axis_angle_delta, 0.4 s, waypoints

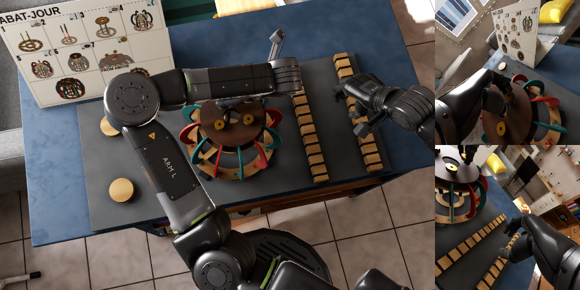R 491 155 211, 0 0 -100, 47 88 0, 36, tips 15 22 124, 23 72 125, 6 72 125, -10 40 66, -21 39 60. L 364 414 215, 3 3 -100, 38 -93 -2, 18, tips 15 -30 124, 23 -63 125, 6 -63 126, -11 -43 56, -22 -42 51. Base. Camera 21 234 1165, 22 14 -96, 51 -86 -1

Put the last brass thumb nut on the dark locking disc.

right position: 0.0 0.0 0.0; gripper: 3.6; thumb: 0.0 0.0 0.1; index: 0.0 0.0 0.1; middle: 0.0 0.1 0.0; ring: 0.0 0.0 0.0; little: 0.0 0.0 0.0
left position: 0.0 0.0 -0.3; rotation: 0.00 0.01 -1.00 28.1; gripper: 0.3; thumb: -0.1 -0.6 -0.1; index: 0.0 0.3 0.0; middle: 0.0 0.3 -0.1; ring: 0.0 0.1 0.2; little: 0.1 0.1 0.1
base: 0.0 0.0 0.0
